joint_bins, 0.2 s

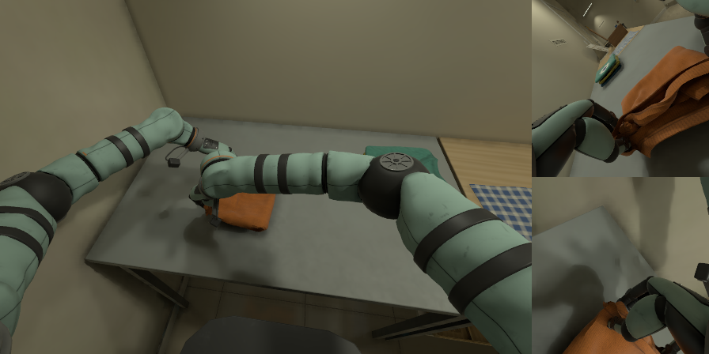R joints 86 1 -87 68 79 -55 28, 424 206 62, 14 -17 -98, 24 96 -13, 4, tips 13 32 103, 17 50 105, 4 49 105. L joints 54 49 -51 69 126 -65 -50, 563 202 62, 8 -11 -99, -22 97 -13, 0, tips 12 -36 102, 18 -48 105, 2 -49 105. Torso joints 275. Base. Head 8 46. Camera 121 13 596, 62 10 -78, 14 -99 -1

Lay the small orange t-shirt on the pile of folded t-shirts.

128 130 129 131 128 128 129 0 128 128 128 128 128 128 128 128 128 130 129 126 131 125 129 134 0 128 128 128 128 128 128 128 128 128 128 128 128 128 128 128
